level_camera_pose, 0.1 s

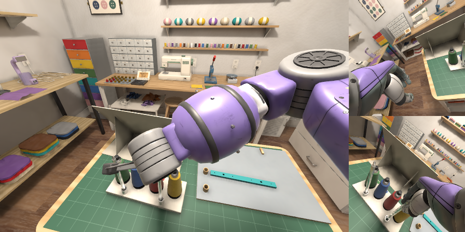R -48 367 262, 0 100 2, -1 -2 100, 2, tips 15 38 124, 24 54 125, 7 55 125, -11 43 56. L -475 243 141, 0 100 0, 19 0 -98, 24, tips 15 -28 124, 24 -66 125, 6 -67 126, -10 -40 66. Base. Camera 560, 0 54 84, 100 0 0
R488592316500600502499498600002t500500500i500500500m500500500r500500500 L381561285500600500519500402024t500500500i500500500m500500500r500500500 B500500500

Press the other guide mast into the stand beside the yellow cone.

R488594315500600501499499600000t501518493i498491497m499491496
